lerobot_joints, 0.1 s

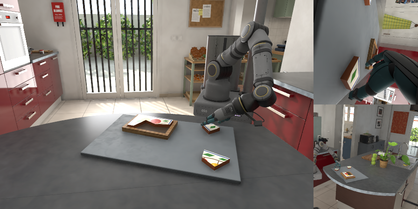R joints -50 40 -29 100 146 -73 -105, 420 22 45, -50 -49 -71, 67 -74 4, 46, tips 12 -1 105, 13 80 106, 5 36 62. Torso joints 572. Base. Camera 1204 89 401, -88 -34 -35, -36 93 1
{"j1.pos": -49.9, "j2.pos": 39.9, "j3.pos": -29.2, "j4.pos": 100.4, "j5.pos": 145.5, "j6.pos": -73.4, "j7.pos": -105.4, "grip.pos": 58, "thumb_x.pos": 12.4, "thumb_y.pos": -1.0, "thumb_z.pos": 104.6, "index_x.pos": 12.8, "index_y.pos": 79.7, "index_z.pos": 105.6, "middle_x.pos": 5.5, "middle_y.pos": 36.2, "middle_z.pos": 61.9, "t1.pos": 572.4, "forward.pos": 0.0, "left.pos": 0.0, "turn_left.pos": 0.0}

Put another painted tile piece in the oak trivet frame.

{"j1.pos": -49.9, "j2.pos": 40.3, "j3.pos": -28.9, "j4.pos": 100.3, "j5.pos": 145.6, "j6.pos": -73.1, "j7.pos": -105.3, "grip.pos": 58, "thumb_x.pos": 12.4, "thumb_y.pos": -1.4, "thumb_z.pos": 104.6, "index_x.pos": 12.9, "index_y.pos": 79.9, "index_z.pos": 105.6, "middle_x.pos": 5.5, "middle_y.pos": 36.3, "middle_z.pos": 61.4, "t1.pos": 572.5, "forward.pos": -0.1, "left.pos": 0.0, "turn_left.pos": 0.0}
